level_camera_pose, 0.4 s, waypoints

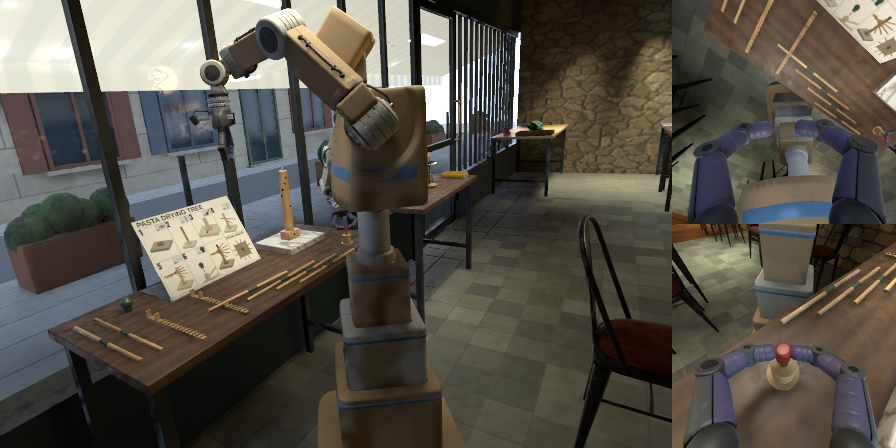R 3 513 1684, 17 50 -85, -98 0 -19, 12, tips 0 -15 129, 0 13 130. L -312 124 1131, 0 100 0, -5 0 100, 22, tips 0 20 130, 0 -19 130. Base. Camera 582, -2 28 96, 100 8 0
R501628671517550415402500481012t500500500i500500500 L422531533500600500495500600022t500500500i500500500 B500500500

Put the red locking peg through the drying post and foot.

R498612670510565425404486476000t500513492i500478486 Lt500500499
